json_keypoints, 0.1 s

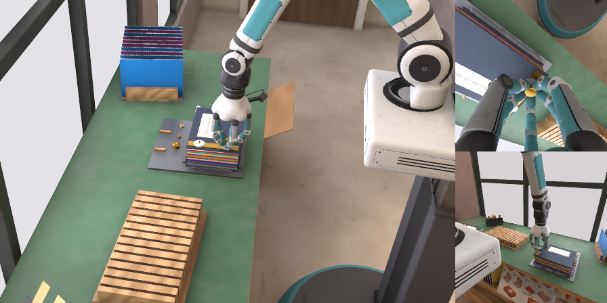R 505 -29 104, 3 2 -100, 23 97 3, 17, tips 0 -17 145, 16 -5 145, 9 13 146, -10 12 146, -16 -6 146. Base. Camera 323 1270 1076, 11 -78 -61, -98 -18 6
{"arm": {"points": [501.4, -31.3, 224.4, 500.9, -46.5, 104.0, 509.5, -11.1, 105.0], "thumb": [0.0, -17.1, 144.7], "index": [15.6, -4.7, 145.4], "middle": [8.7, 13.2, 145.5], "ring": [-9.7, 12.5, 145.8], "little": [-15.5, -5.7, 145.6]}, "base": [0.0, 0.0, 0.000]}

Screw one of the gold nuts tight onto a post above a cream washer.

{"arm": {"points": [501.1, -31.4, 222.3, 502.5, -39.4, 102.1, 507.6, -18.4, 102.7], "thumb": [0.0, -9.4, 140.5], "index": [3.7, -0.3, 138.5], "middle": [0.4, 3.7, 138.5], "ring": [-2.1, 2.6, 139.3], "little": [-2.6, -2.1, 138.5]}}
